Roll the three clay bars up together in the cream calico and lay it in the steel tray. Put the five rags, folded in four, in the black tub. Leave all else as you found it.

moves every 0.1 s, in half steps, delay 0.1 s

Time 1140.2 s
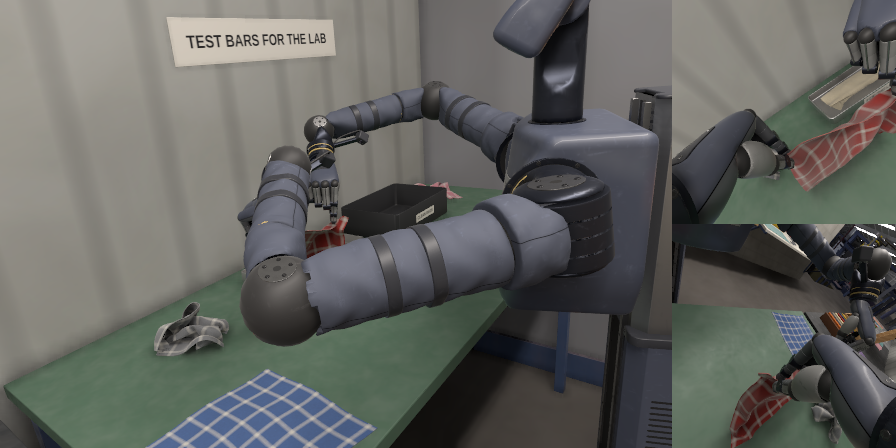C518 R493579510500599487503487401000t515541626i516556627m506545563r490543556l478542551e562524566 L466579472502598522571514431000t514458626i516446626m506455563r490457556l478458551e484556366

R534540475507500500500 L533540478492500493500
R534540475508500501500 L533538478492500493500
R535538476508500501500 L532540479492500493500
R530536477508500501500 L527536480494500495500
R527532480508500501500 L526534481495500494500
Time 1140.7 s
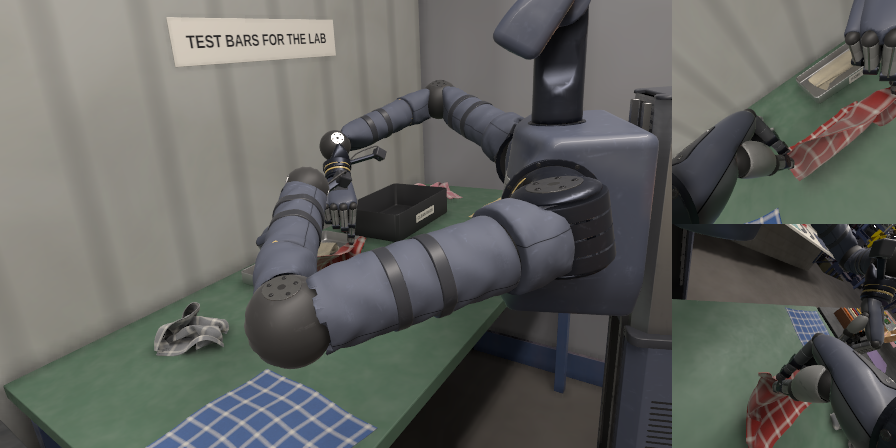C518 R502590504500600494503494400000t515541626i516556627m506545563r490543556l478542551e565524567 L474590466508598516572506430000t514458626i516446626m506455563r490457556l478458551e486559361

R522526483507500500500 L521528484495500494500
R516518488504500499500 L516520488496500495500
R508510494 L510510493
R503504498
hold
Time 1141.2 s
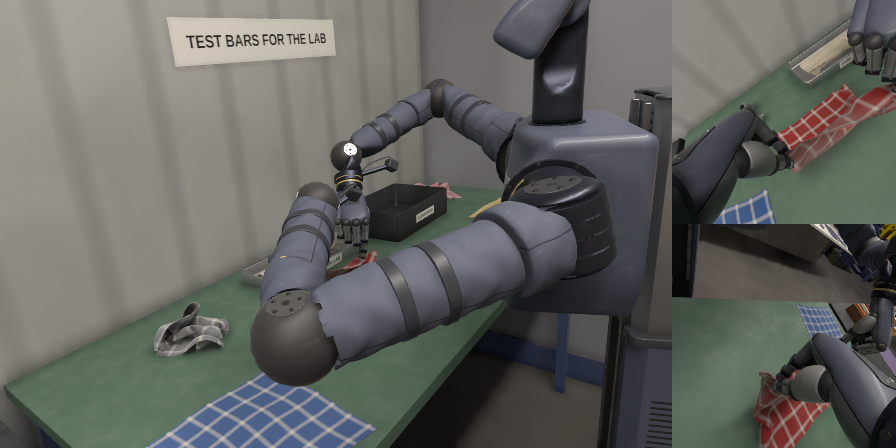C518 R507596500500600500503500400000t515541626i516556627m506545563r490543556l478542551e565524567 L479597462512598513572500430000t514458626i516446626m506455563r490457556l478458551e487562358

hold
hold
hold
hold
hold
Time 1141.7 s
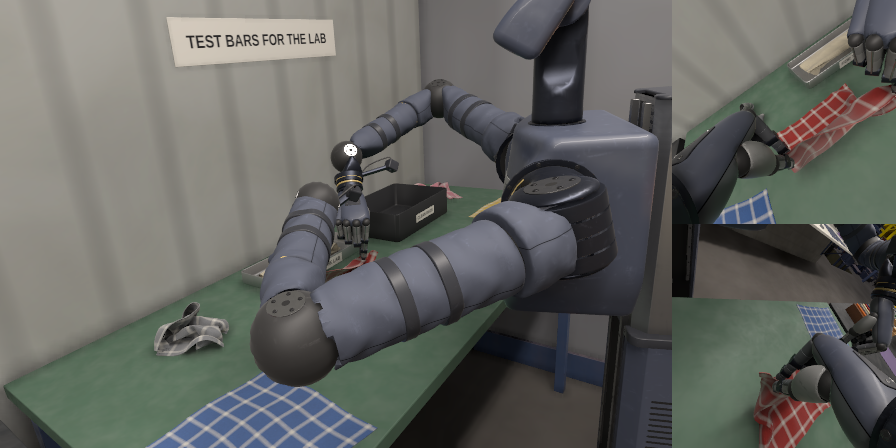C518 R507597500500600500503500400000t515541626i516556627m506545563r490543556l478542551e565524567 L479596462512598513572500430000t514458626i516446626m506455563r490457556l478458551e487562358

hold
hold
hold
hold
hold
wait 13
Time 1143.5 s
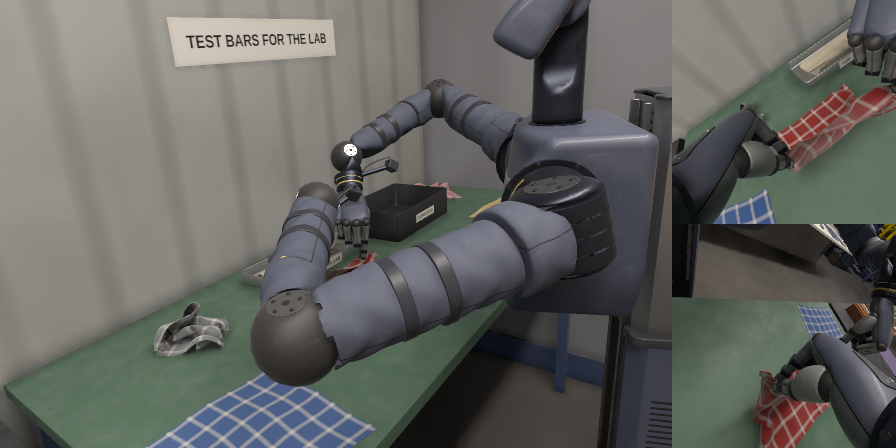C518 R507597500500600500503500400000t515541626i516556627m506545563r490543556l478542551e565524567 L479596462512598513572500430000t514458626i516446626m506455563r490457556l478458551e487562358

hold
hold
hold
hold
hold
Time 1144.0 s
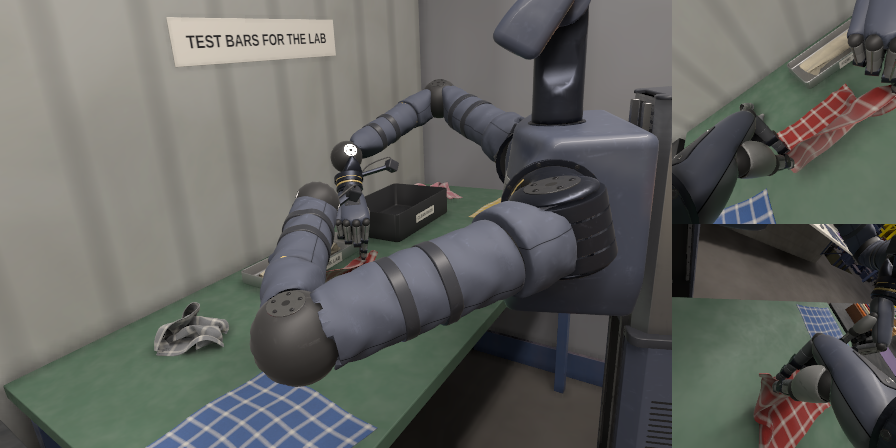C518 R507597500500600500503500400000t515541626i516556627m506545563r490543556l478542551e565524567 L479596462512598513572500430000t514458626i516446626m506455563r490457556l478458551e487562358

hold
hold
hold
hold
hold
